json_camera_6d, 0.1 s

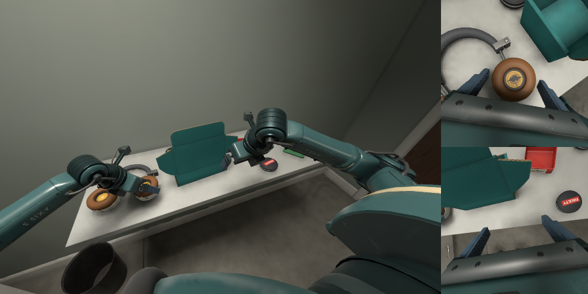R 64 47 507, -20 44 88, 90 -27 34, 110. L -276 140 553, 19 40 90, 93 24 -30, 102. Base. Head -23 38. Camera 498, 0 -79 -61
{"right": {"position": [0.064, 0.047, 0.507], "rotation": [-0.382, -0.860, 0.339, 0.902, -0.266, 0.341], "gripper": 0.110}, "left": {"position": [-0.276, 0.140, 0.553], "rotation": [0.330, -0.886, 0.325, 0.925, 0.236, -0.298], "gripper": 0.102}, "base": [0.000, 0.000, 0.000], "head": [-0.402, 0.660]}

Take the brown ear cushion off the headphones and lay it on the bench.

{"right": {"position": [0.064, 0.047, 0.507], "rotation": [-0.382, -0.860, 0.339, 0.902, -0.266, 0.341], "gripper": 0.110}, "left": {"position": [-0.276, 0.140, 0.553], "rotation": [0.329, -0.886, 0.325, 0.925, 0.235, -0.297], "gripper": 0.062}, "base": [0.000, 0.000, 0.000], "head": [-0.402, 0.660]}
